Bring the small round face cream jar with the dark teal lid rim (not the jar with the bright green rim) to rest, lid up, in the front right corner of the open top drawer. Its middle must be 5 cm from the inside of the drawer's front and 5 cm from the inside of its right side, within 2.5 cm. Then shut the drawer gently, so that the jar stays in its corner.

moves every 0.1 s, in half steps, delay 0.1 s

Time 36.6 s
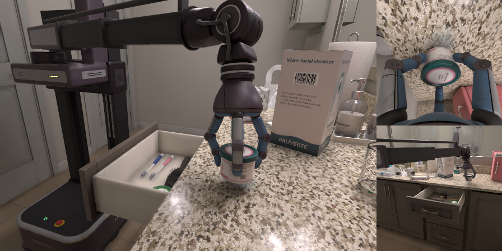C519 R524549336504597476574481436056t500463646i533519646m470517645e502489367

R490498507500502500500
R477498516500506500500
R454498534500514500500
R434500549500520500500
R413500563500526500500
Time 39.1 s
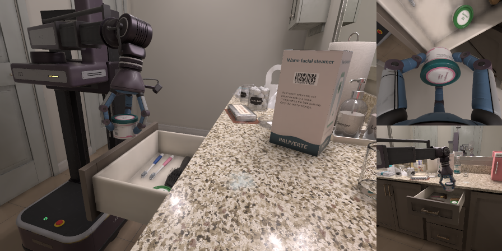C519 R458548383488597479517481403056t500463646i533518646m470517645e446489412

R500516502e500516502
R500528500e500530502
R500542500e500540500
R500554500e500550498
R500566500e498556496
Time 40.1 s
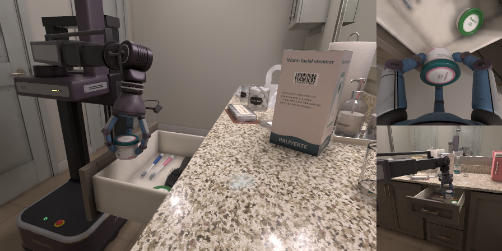C519 R458566383489597480517482403056t500463646i533518646m470517645e446508412

R500566500e498556500
R500566502e498556500
R498568500e498556500
R498566500e498556500
R500566500e500556500
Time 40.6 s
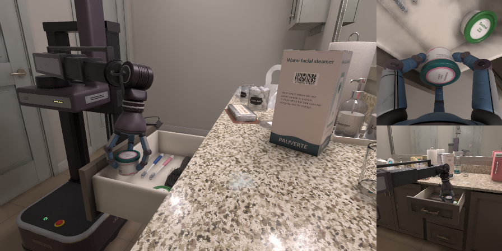C519 R458579383489597480517482403056t500463646i533518646m470517645e446520412

R500568500e500556500
R500568502e500556500
R500568500m513489496e500556500
R500564500e500556500
R500558500e502556502
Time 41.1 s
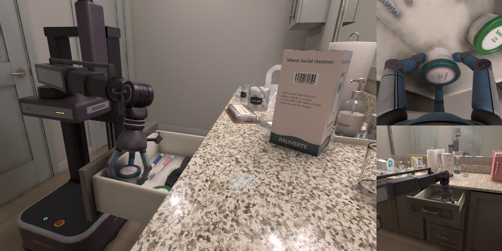C519 R458591383489597480517482403057t500462646i533518646m470516645e446533412

R500548500e502550504
R500532500e500534504
Rt500517495i484486494m514490495
hold
hold
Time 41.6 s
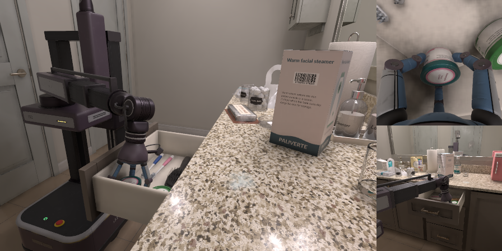C519 R458599383488597479517481403056t500463646i533518646m470516646e447539412

Rt500511497i489490497m510493497
Rt500503500i497498500m502498500
Rt500499500i501500500m499500500
Rt500499500i501500500m499500500
Rt500498500i501500500m499501500
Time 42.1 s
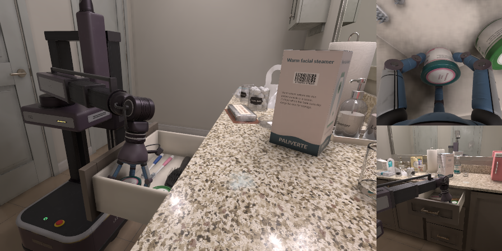C519 R458599383488597479517482403060t500461646i534519646m468517646e446539412

Rt500498500i502501500m498501500
Rt500493500i506504500m492505500
Rt500492500i507504500m492505500
Rt500495500i505503500
Rm497503500
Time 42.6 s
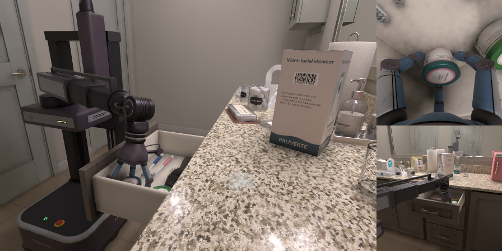C519 R458599383488597479517481403075t500453646i540522646m461522646e446539412

hold
hold
hold
R500492500e500492500
R500478500e500478500
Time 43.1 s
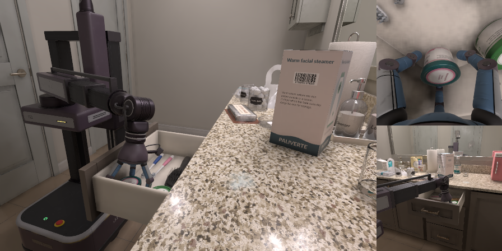C519 R458599383488597479517481403078t500453646i541523646m459524646e446539412

R500460500e500462500
R498444500e500450502
R498432500e502444506
R500428500e502444506
R500432500e502444504
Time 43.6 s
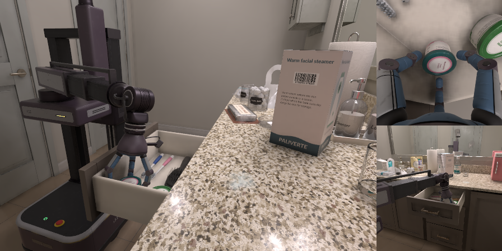C519 R458590383488597478517481403078t500453646i541523646m459524646e447529413

R500432500e500444502
R500432500e500444502
R500432500e500444502
R500432500e500444502
R500432500e500444500
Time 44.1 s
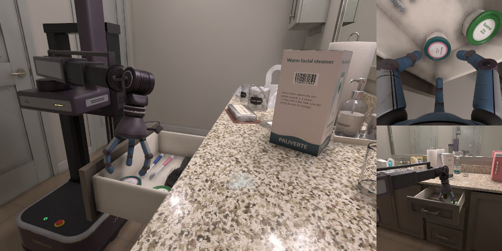C519 R458577383487597478517480404078t500453646i541523646m459524646e447516413

R500434500e500444500
R500438500e498444498
R500446500e498446496
R500462500e498460496
hold
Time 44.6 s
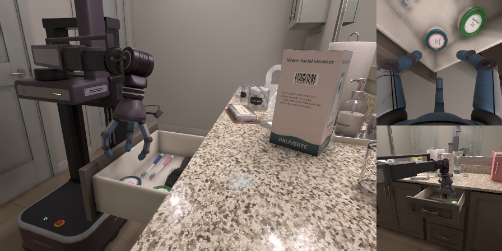C519 R458565383488597479517481403078t500453646i541523646m459524646e446505412

hold
hold
R488502505500500498500t500498500i501501500m498501500
R475502508502500494500t500493500i506504500m494504500
R449504518505498488500t500487500i511507500m489506500
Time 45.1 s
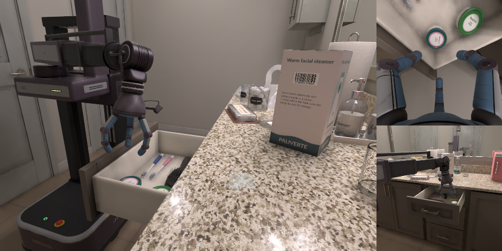C519 R457564383489597479517481403080t500452646i542524646m458524646e444504413

R426504524507496481500t500484500i514508500m486508500
R400502534508494475500t500486500i512507500m487507500
R387500539510494471500
R379498541510494469500
R379496539510494469500i502501500
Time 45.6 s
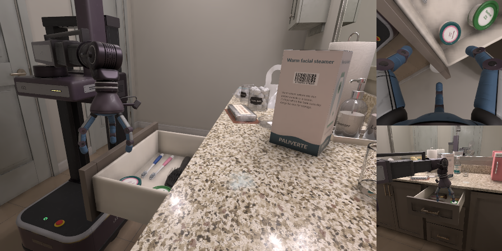C519 R439565389505599485518484403118t500432647i558533647m442534647e416504418

R392496536510494473500
R412494531508496477500
R439496521507496483500
R461496513503498490500
R478498506
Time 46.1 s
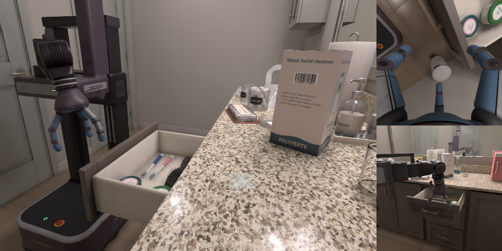C519 R420564396523597491519487403120t500432646i559534647m441534647e391504423

hold
hold
hold
hold
R500508502e500508500
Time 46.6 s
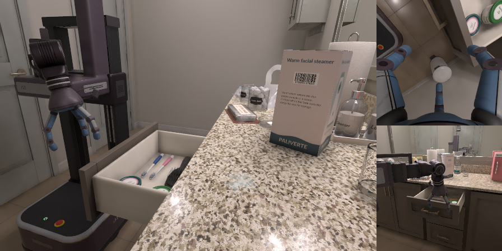C519 R418563397524597492519487403120t500432646i559534647m441534647e390504423

R500522502e500522500
R500540500e500538500
R500556500e502550498
R500570500e506556496
R500570500e506556498
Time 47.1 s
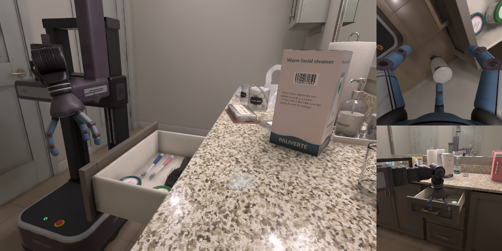C519 R418570397524597492519487403120t500432646i559534647m441534647e390512423

R500568500e504556498
R500566500e500556498
R500566500e500556498
R500566500e500556498
R500564500e500556498
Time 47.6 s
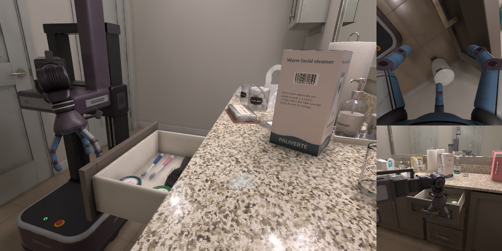C519 R418583397523597492519487403120t500432646i559534647m441534647e390524423

R500554500e494556500
R500538500e494540500
hold
hold
hold
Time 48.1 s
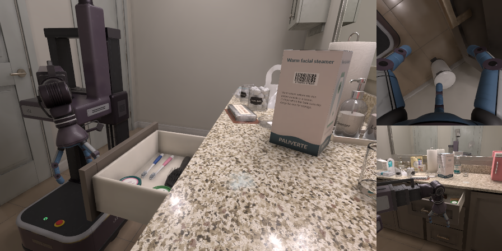C519 R418591397524597492519487403120t500432646i559534647m441534647e390532423

R510500497
R520500494
R531500490
R539500487
R551500482
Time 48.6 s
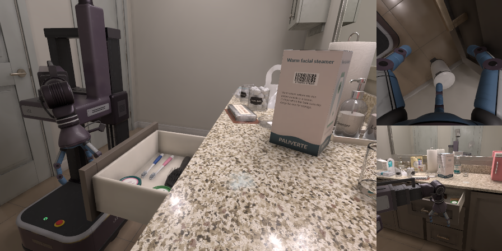C519 R422591396524597492519487403118t500432646i557533647m441534647e393532422

R566500477
R584502472i505503499
R596500467i505504498
R604500464i506505498
R608502464i507505498
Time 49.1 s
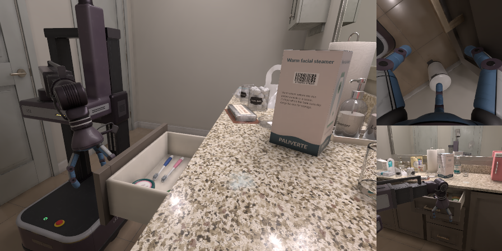C519 R437591391525597491519487403117t500432646i555531648m441534647e408532415

R608500464i507506498
R606500464i508506498
R606500464
R606500464i508506497
R608500464
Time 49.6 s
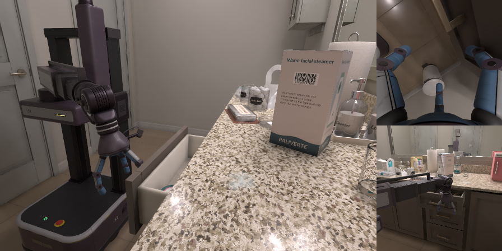C519 R456591385524597492519487403118t500432646i557532647m441534647e425532409

R606500464i508507497
R598500466i508507497
R588500469i508507497
R574500474
R563500479
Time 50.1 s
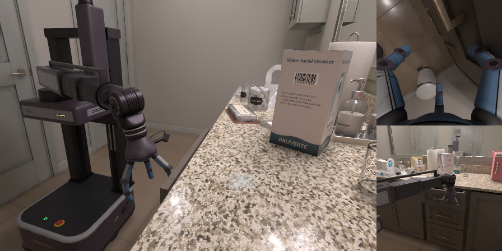C519 R479591377524597492519487403120t500432646i559534646m441534647e448532399

R551500482
R541500485i506504498
R533500487
R527500490i506504499
R523500492
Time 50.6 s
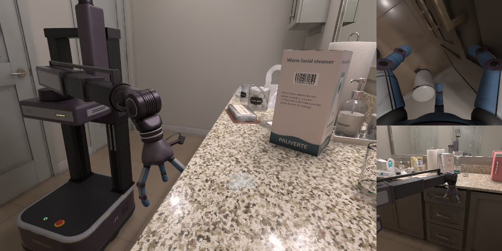C519 R488591374524597492519487403121t500432646i561536646m441534647e456532396

R519500493i501501500
R518500495i496497501
R516500495i494496501
R514500495i496496501
R512500497i498498500
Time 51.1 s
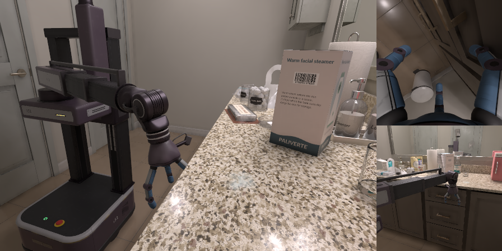C519 R492591373524597491519487403120t500432646i558535647m441534647e459532395

R502500500
R490502505i503501499
R467502511i505502499
R443500516
R418500526i501501500
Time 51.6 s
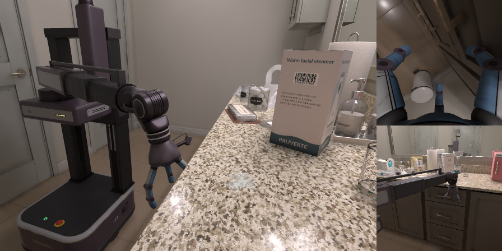C519 R490591373524597491519487403120t500432646i558534646m441534647e455532396

R402500534
R396500534
R404500531
R428500524
R451500516
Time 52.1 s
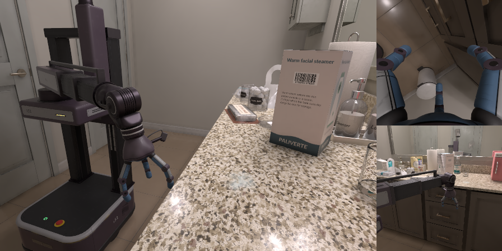C519 R470591380524597491519487403120t500432646i559534646m441534647e436532404

R473500508
hold
hold
hold
hold
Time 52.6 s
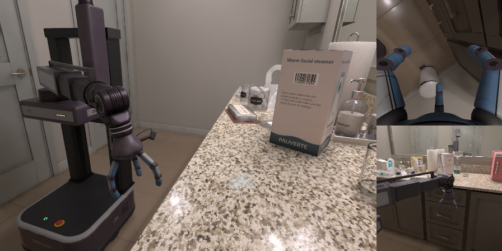C519 R465591382524597492519487403120t500432646i559534646m441534647e433532405

hold
hold
hold
hold
hold
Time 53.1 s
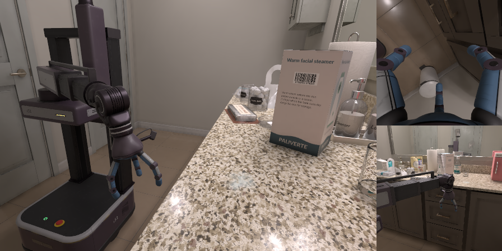C519 R465591382524597492519487403120t500432646i559534646m441534647e433532405

hold
hold
hold
hold
hold
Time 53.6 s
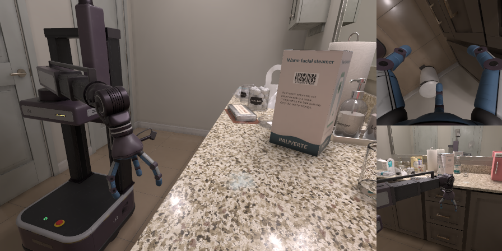C519 R465591382524597492519487403120t500432646i559534646m441534647e433532405

hold
hold
hold
hold
hold
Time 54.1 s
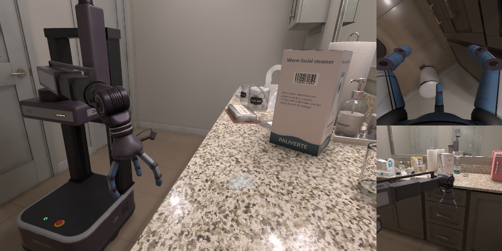C519 R465591382524597492519487403120t500432646i559534646m441534647e433532405

done
